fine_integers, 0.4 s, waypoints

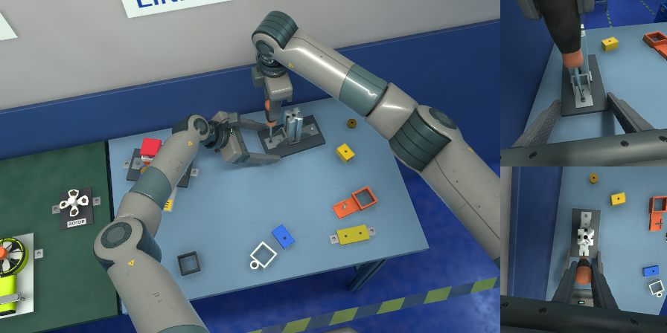R 737 57 181, 0 1 -100, -100 -3 0, 27. L 735 67 19, 8 -74 -67, -99 -11 0, 94. Base. Camera 154 213 1123, 43 -7 -90, -22 -98 -3
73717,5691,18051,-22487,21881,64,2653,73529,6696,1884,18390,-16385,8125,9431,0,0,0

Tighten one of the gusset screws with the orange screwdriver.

73797,5736,18536,-27134,15833,68,1657,73528,6729,2035,18381,-16372,8147,8787,3,-9,-3
